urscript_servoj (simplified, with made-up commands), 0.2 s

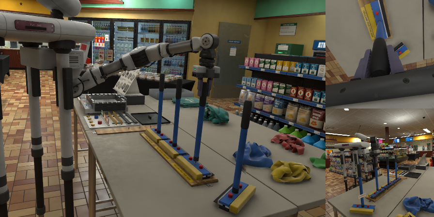R joints 34 117 97 50 65 103 -147, 555 -550 385, 1 2 -100, 89 -46 0, 29. Torso joints 680. Base. Camera -419 -1160 583, 73 64 -24, 66 -74 6
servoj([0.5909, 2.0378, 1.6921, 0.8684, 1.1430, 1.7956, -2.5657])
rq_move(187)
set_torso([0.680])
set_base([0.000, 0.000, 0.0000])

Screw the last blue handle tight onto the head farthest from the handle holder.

servoj([0.5848, 2.0369, 1.6908, 0.8815, 1.1418, 1.7904, -2.5721])
rq_move(255)
set_base([0.000, 0.000, -0.0001])
